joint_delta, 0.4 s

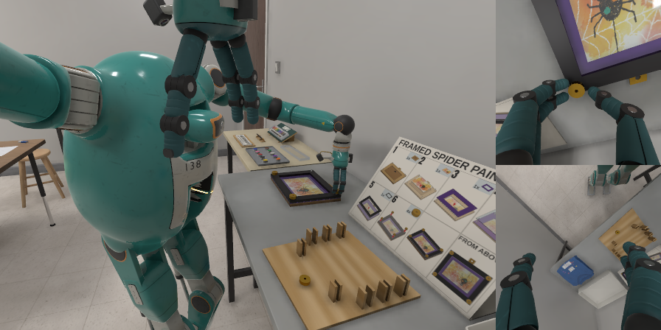R joints 95 80 -47 107 115 -115 -33, 370 -286 1195, 0 0 -100, 0 100 0, 126, tips 0 -75 146, 12 74 147, -12 74 147. L joints 34 65 -30 90 -110 86 127, 440 424 810, 2 -2 -100, -26 97 -3, 28, tips 0 23 146, 12 -22 146, -12 -22 146. Torso joints 485. Base. Camera 529 -545 1264, -39 84 -37, 91 42 -1

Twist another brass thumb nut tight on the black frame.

Ri500500500m500500500 L483477535501473523872499t500500500i500501500m500500500 B500500500
